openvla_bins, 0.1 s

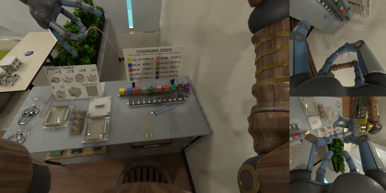R -127 -368 359, -71 41 57, -50 -87 1, 56, tips 0 -38 179, 38 0 179, 0 38 179, -38 0 179. L -258 -262 494, 70 40 59, -7 -79 61, 8, tips 0 14 163, 115 0 177, 1 -14 163, -115 0 177. Base. Head 0 54. Camera 886, 0 -58 -81

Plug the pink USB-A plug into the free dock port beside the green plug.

121 132 133 128 128 128 73 128 128 128 128 128 128 128 128 128 128 128 128 125 122 123 130 131 133 0 128 128 128 128 128 128 128 128 128 128 128 128 128 128 128 128 128
